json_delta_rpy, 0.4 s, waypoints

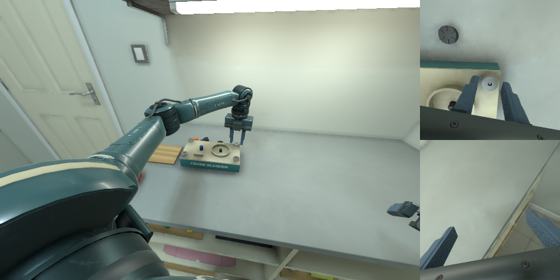R 451 -203 153, 69 -18 -70, -26 -96 -1, 110. L 591 292 80, 1 -1 -100, 32 -95 1, 36. Base. Head 39 34. Camera 99 55 440, 65 52 -56, 62 -78 0

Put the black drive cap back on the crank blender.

{"right": {"position": {"x": -0.2, "y": -0.1, "z": 0.1}}, "left": {"position": {"x": 13.5, "y": 66.8, "z": 24.2}, "rotation": {"roll": -0.1, "pitch": 0.2, "yaw": 38.1}, "grip": 0.39}, "base": {"forward": -0.1, "left": 0.1, "turn_left": 0.0}, "head": {"pan": -0.1, "tilt": 0.0}}
